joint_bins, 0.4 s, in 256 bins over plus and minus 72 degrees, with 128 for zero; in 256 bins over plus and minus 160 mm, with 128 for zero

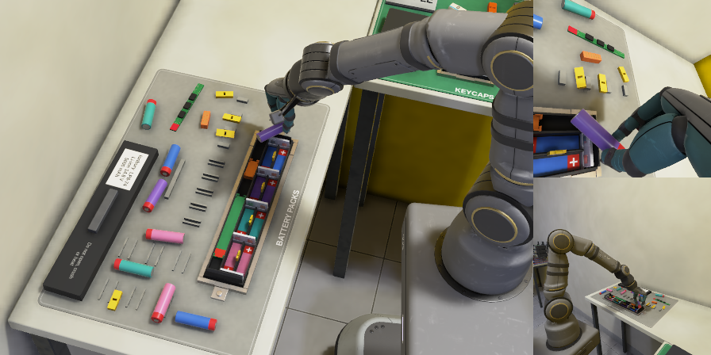R joints 28 3 2 127 -35 26 55, 393 -203 54, -8 7 -99, 59 -80 -10, 4, tips 13 27 104, 13 51 106, 6 38 53. Torso joints 429. Base. Camera 339 671 1049, 5 -60 -80, -99 -11 1

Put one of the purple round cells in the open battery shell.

99 120 105 142 192 107 29 0 128 128 128 128 128 128 128 128 128 128 128 128 128
